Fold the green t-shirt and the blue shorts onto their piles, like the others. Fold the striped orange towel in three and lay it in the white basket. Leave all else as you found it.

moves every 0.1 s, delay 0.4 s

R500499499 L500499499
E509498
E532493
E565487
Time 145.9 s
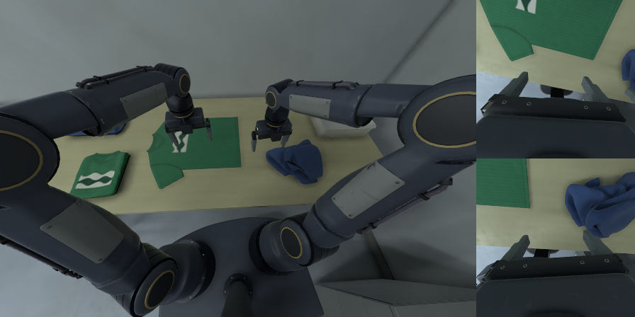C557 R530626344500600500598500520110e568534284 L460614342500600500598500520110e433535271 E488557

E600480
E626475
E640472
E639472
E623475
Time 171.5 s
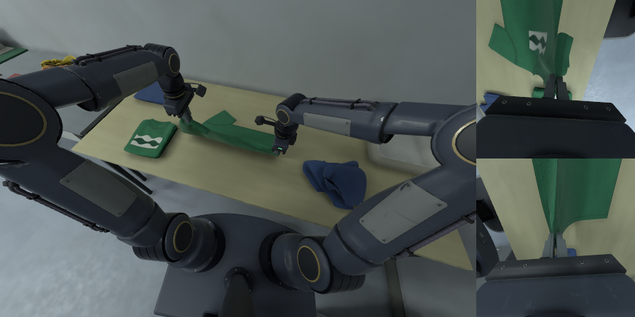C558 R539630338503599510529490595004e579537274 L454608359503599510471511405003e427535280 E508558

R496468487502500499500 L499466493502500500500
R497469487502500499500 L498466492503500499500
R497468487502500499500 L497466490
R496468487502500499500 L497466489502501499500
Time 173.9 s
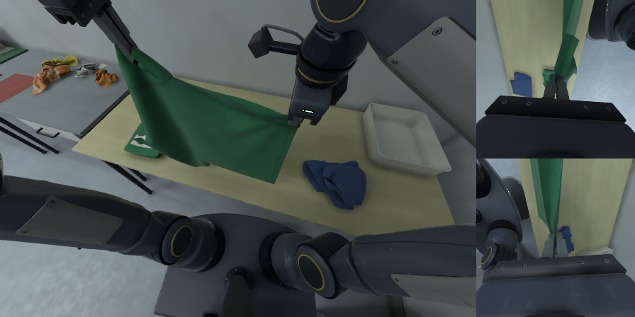C558 R531563312507597524528475593004e581532247 L447540337508597525472526408003e425533265 E508558

hold
hold
hold
hold
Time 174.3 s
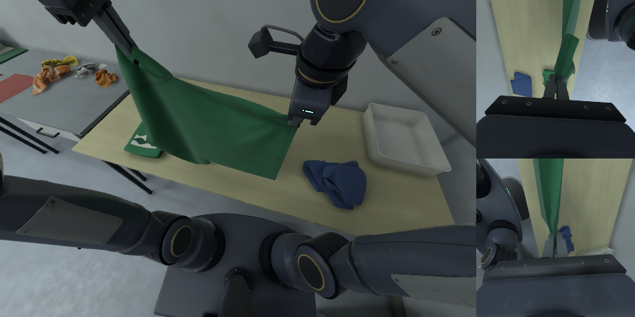C558 R531563312507597524528475593004e581532247 L447540337508597525472526408003e425533265 E508558

hold
hold
hold
hold
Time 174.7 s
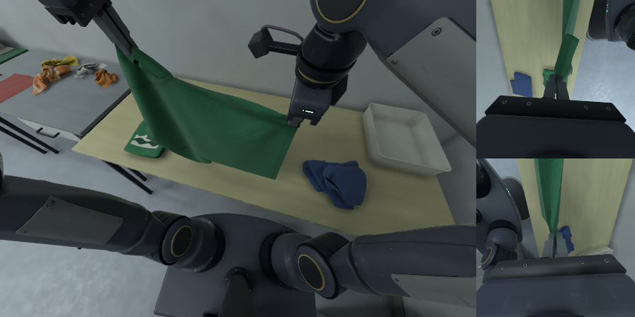C558 R531563312507597524528475593004e581532247 L447540337508597525472526408003e425533265 E508558

R501499499501500499500
hold
hold
R500500499
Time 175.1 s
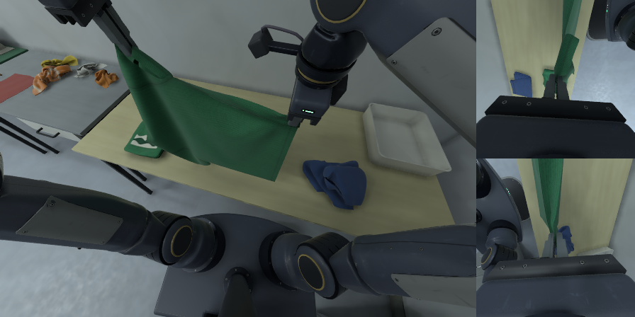C558 R531563312507597524528475593004e581532247 L447540337508597525472526408003e425533265 E508558

hold
hold
hold
hold
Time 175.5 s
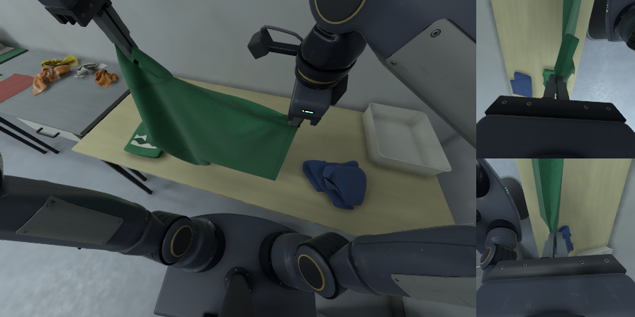C558 R531563312508597525528474592004e581532247 L447540337508597525472526408003e425533265 E508558

hold
hold
hold
hold
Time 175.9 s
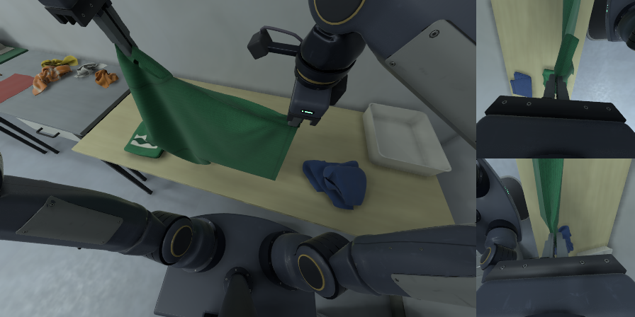C558 R531563312508597525528474592004e581532247 L447540337508597525472526408003e425533265 E508558

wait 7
R502504506 L503503506
R505509514 L505509514
R508517523 L507517523
R509523528 L509523528
R510527530 L510527530
R510528530 L510528530501500500500
R509527529 L509527529502500500500
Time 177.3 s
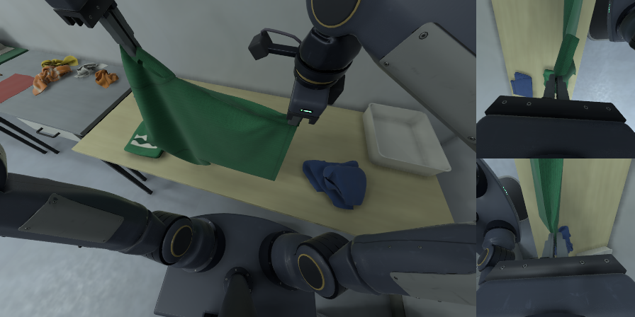C558 R532566316508597525528474592004e580532249 L448543341508597525472526408003e426533268 E508558

R510528529 L509527529
R509529528 L509528529502500500500
R509529527 L509528527
R509529527 L509529527502500499500
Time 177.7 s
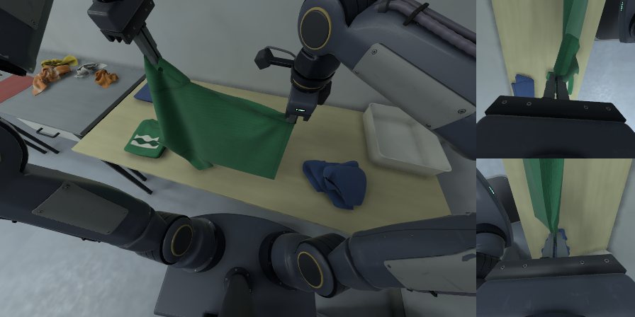C558 R536578328508597524528474592004e580532254 L452554354508597525472526408003e427533274 E508558

R509529527 L509529527
R509530528e502507525 L509529527
R509530527 L509529527502500500500
R509530527 L509529527
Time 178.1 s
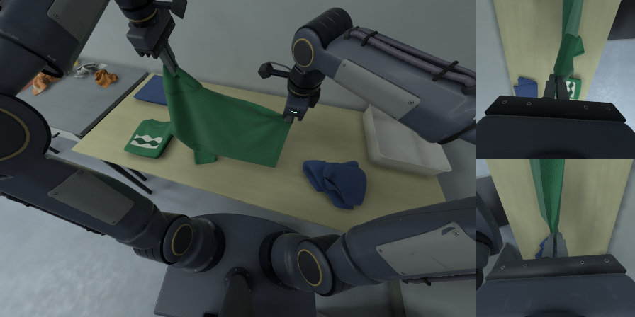C558 R540590341508597525528474592004e579534262 L456567366508596526472527408003e429534281 E508558

R508529526 L508529526
R508530527 L508530527501500500500
R509530527 L508530528502500499500
R509529527 L509529528
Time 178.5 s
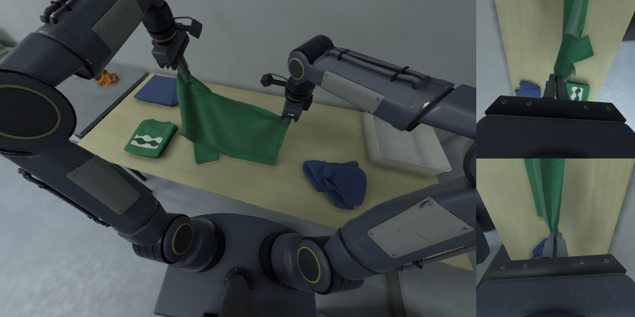C559 R544603352508597524528474592004e579537273 L460579378508596527472529408003e431537290 E508558

R509529527 L509529527502500500500
R509528527502501500500 L509529527503500500500
R509527527503500500500 L509528528504500499500
R509527527504500499500 L509528528504500499500
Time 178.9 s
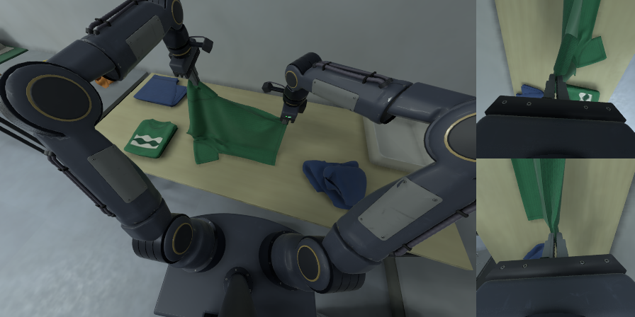C559 R547616364508597524528474593004e579542284 L463592390509595529472530409003e433541300 E508558

R509528528504500499500 L509529529504500499500
R509528528504500499500 L509529529504500499500
R509527527504500499500 L509528528505500498500
R508527527504500499500 L509529528505500498500
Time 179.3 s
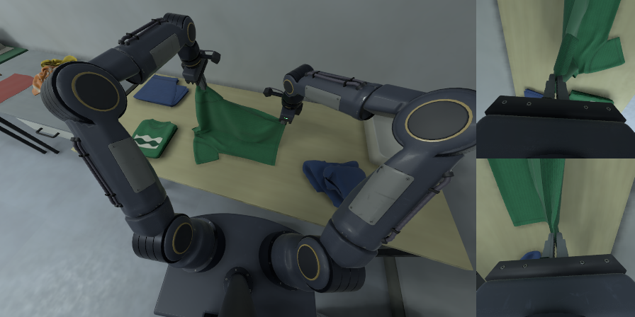C559 R551628376508596527528472592004e579548294 L467605402510594532472533410003e436547310 E508558

R508526527504500499500 L508528528505500499500
R509526527504500499500 L509529529504500499500
R509526527504500499500 L509528529504500499500
R509526526504500499500 L509528528505500499500
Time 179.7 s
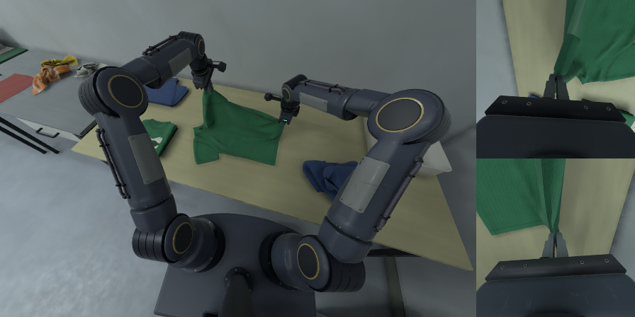C559 R555640388510595531528468590004e577556303 L471618414512592537473539412003e439555320 E508558

R508526526504500499500 L509528529505500499500
R508525527504500499500 L509528528505500499500
R508525526503500499500 L509528528504500499500
R507521521503500499500 L508523523504500499500
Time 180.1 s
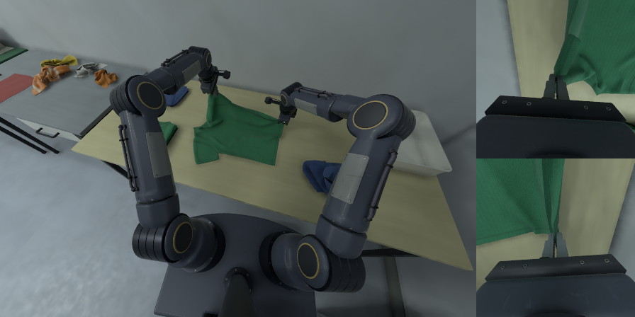C559 R558652400511593535527463589004e576566312 L475630427513590542474543414003e444566330 E508558

R505514514503500499500 L506515516503500499500
R503506507 L502506507
R501501502
L500499499
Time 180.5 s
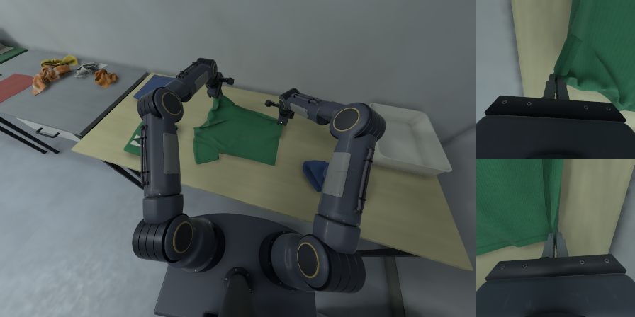C559 R562663411512591539527460587004e574578319 L478643439514588546474548416003e450580337 E508558

hold
hold
hold
hold
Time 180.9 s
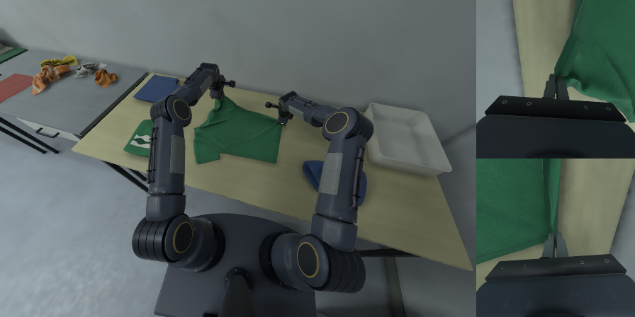C559 R563666414513591541526458587004e573580320 L479645442515586548475550417003e451584339 E508558

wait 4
R500500499e502503502 Le501501502
Re502501503 Le500498502
Re500498504 Le500496503
Re498497504 Le500495503
Re498496505 L500500499e501493503
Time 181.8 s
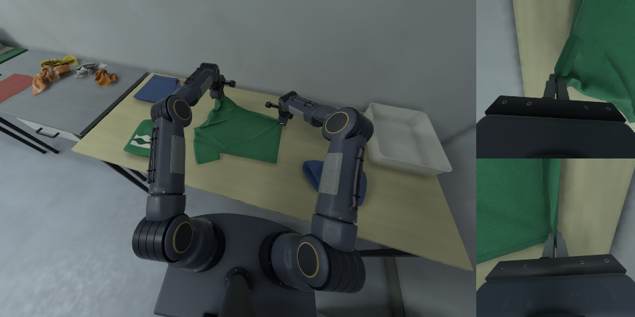C559 R563666414512591540526458587004e574581320 L479646442515587548474550417003e451584339 E508558

Re498495505 Le501492503
Re498494506 Le501492504
Re498495506 Le500492504
Re497494506 Le501491504
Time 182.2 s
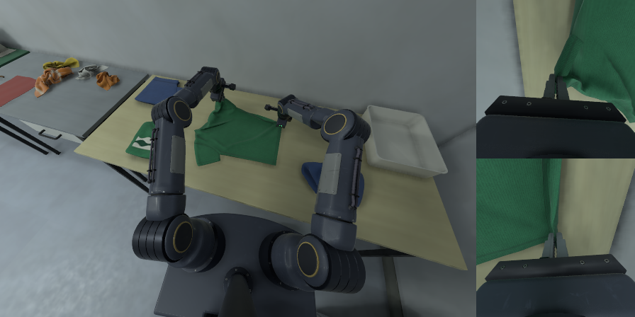C559 R563672414513591540526458587004e574584321 L479651442515587548474550417003e451586339 E508558

R500500499e497495505 Le501492504
Re497495505 Le502492504
Re497495505 Le502493504
Re497495505 Le502493503
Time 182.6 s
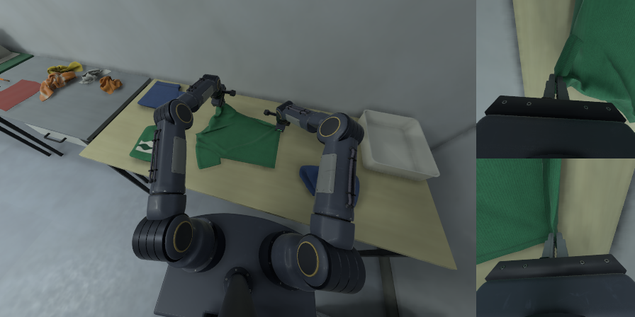C559 R563681414513591540526458587004e573589323 L479660442515587548474550417003e451590341 E508558

Re497496504 Le502495503
R500499499e497497503 Le502496503
R500498499e497498503 L500498499e502497502
Re498499502 L500498498e502498502
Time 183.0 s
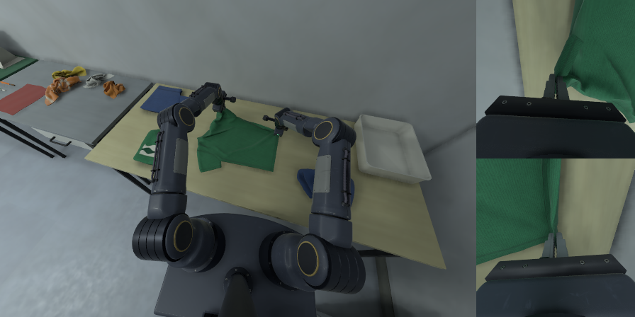C559 R563690414513591540526458587004e572595325 L479670442515587548474550417003e451595342 E508558

Re498500502 Le502500501
hold
Re499501501 L500498499e502502501
hold
